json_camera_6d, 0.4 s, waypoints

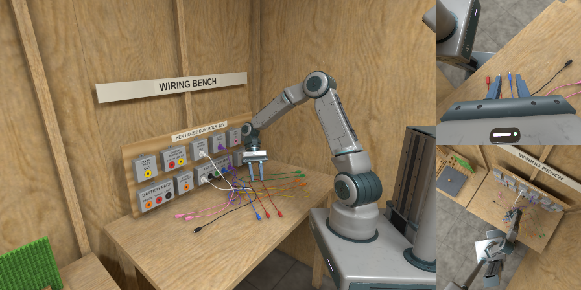R 171 147 1060, 9 96 -28, -99 7 -8, 31. Base. Camera 658, -5 -95 -31
{"arm": {"position": [0.171, 0.147, 1.060], "rotation": [0.052, -0.285, -0.957, -0.994, 0.074, -0.076], "gripper": 0.031}, "base": [0.000, 0.000, 0.000]}

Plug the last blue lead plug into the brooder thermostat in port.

{"arm": {"position": [0.178, 0.284, 1.079], "rotation": [0.127, -0.296, -0.947, -0.981, 0.105, -0.164], "gripper": 0.031}, "base": [0.000, 0.000, 0.000]}
